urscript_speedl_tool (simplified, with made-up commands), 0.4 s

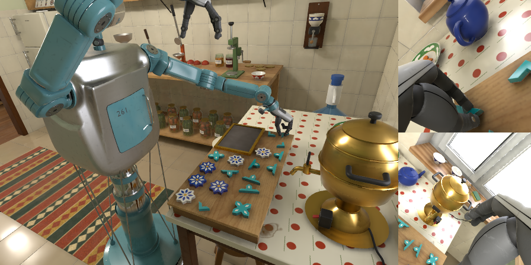R -5 91 769, 0 100 0, 89 0 -45, 96, tips 15 -12 123, 21 106 124, 4 106 125. L 366 606 1028, 0 100 0, -96 0 28, 0, tips 15 -36 125, 16 -58 126, 6 -43 74. Base. Camera 694, -4 48 87, 100 8 0

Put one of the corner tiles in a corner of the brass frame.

right: speedl(in_tool([0.000, 0.000, 0.000, 0.00, 0.00, 0.00]), a=5)
right: rq_move(0)
right: set_thumb([0.000, 0.000, 0.000])
right: set_index([0.000, 0.000, 0.000])
right: set_middle([0.000, 0.000, 0.000])
left: speedl(in_tool([-0.001, 0.003, -0.025, 0.00, 0.00, 0.00]), a=5)
left: rq_move(254)
left: set_thumb([0.003, -0.016, -0.004])
left: set_index([0.003, 0.011, -0.004])
left: set_middle([0.000, 0.000, -0.010])
set_base([0.000, 0.000, 0.000])
